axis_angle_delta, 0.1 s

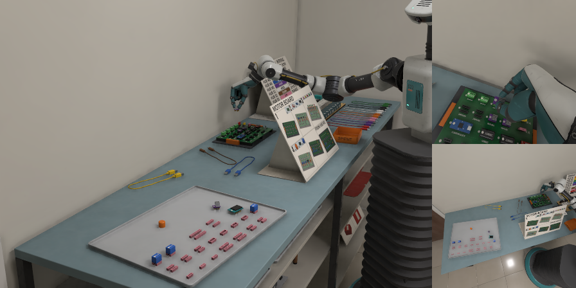R 513 -645 148, 25 23 -94, 63 -78 -2, 1, tips 15 35 124, 16 58 125, 7 45 63, -10 43 56, -22 42 51. Base. Camera 1340 1479 722, -31 -90 -31, -95 32 0

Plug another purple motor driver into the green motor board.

position: 1.1 2.5 -5.0; rotation: -0.37 -0.68 0.64 3.1; gripper: 0.0; thumb: 0.1 1.3 -0.4; index: 0.2 -1.2 -0.5; middle: 0.0 0.0 0.0; ring: 0.0 0.0 0.0; little: 0.1 0.0 0.1
base: 0.0 0.0 0.0
